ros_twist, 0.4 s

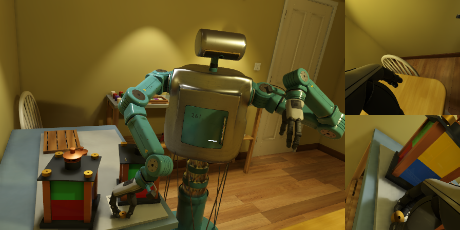R 570 -227 808, 0 0 -100, -2 -100 0, 19, tips 15 27 125, 24 61 126, 7 62 126. L 379 285 1100, 0 0 -100, -100 0 0, 96, tips 15 12 123, 21 -106 124, 4 -106 125. Base. Camera 1240 -11 1384, -95 -12 -29, -16 98 11

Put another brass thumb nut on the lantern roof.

right_twist: {linear: {x: 0.000, y: 0.000, z: 0.030}, angular: {x: 0.00, y: 0.00, z: 0.00}}
right_gripper: {position: 0.003}
right_thumb: {thumb_x: 0.002, thumb_y: 0.020, thumb_z: -0.006}
right_index: {index_x: 0.000, index_y: -0.011, index_z: -0.003}
right_middle: {middle_x: -0.002, middle_y: -0.007, middle_z: -0.003}
left_twist: {linear: {x: 0.000, y: 0.000, z: 0.000}, angular: {x: 0.00, y: 0.00, z: 0.00}}
left_gripper: {position: 0.096}
left_thumb: {thumb_x: 0.000, thumb_y: 0.000, thumb_z: 0.000}
left_index: {index_x: 0.000, index_y: 0.000, index_z: 0.000}
left_middle: {middle_x: 0.000, middle_y: 0.000, middle_z: 0.000}
cmd_vel: {linear: {x: 0.000, y: 0.000}, angular: {z: 0.000}}
